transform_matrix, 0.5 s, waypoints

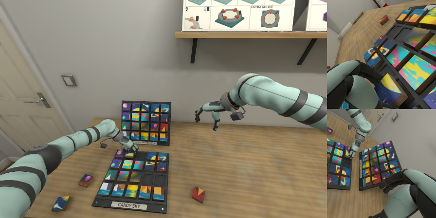R 471 -135 349, 0 0 -100, 64 77 0, 61, tips 13 2 105, 18 76 105, 3 76 106. L 526 240 53, -1 0 -100, 1 100 0, 45, tips 13 -10 105, 17 -68 106, 3 -68 105. Base. Head 4 32. Camera 98 6 665, 83 6 -56, 8 -100 0
right matrix: -0.765 0.644 0.003 0.471 0.644 0.765 -0.005 -0.135 -0.005 -0.002 -1.000 0.349; gripper: 0.061; thumb: 0.013 0.002 0.105; index: 0.018 0.076 0.105; middle: 0.003 0.076 0.106
left matrix: -1.000 0.015 -0.006 0.526 0.015 1.000 0.000 0.240 0.006 0.000 -1.000 0.053; gripper: 0.045; thumb: 0.013 -0.010 0.105; index: 0.017 -0.068 0.106; middle: 0.003 -0.068 0.105
base: 0.000 0.000 0.000
head: 0.076 0.566

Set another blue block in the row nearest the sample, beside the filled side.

right matrix: -0.765 0.644 0.003 0.471 0.644 0.765 -0.005 -0.135 -0.006 -0.002 -1.000 0.349; gripper: 0.062
left matrix: -1.000 0.006 -0.002 0.527 0.006 1.000 0.001 0.241 0.002 0.001 -1.000 0.045; gripper: 0.030; thumb: 0.014 -0.028 0.102; index: 0.017 -0.058 0.104; middle: 0.004 -0.061 0.104
head: 0.074 0.564
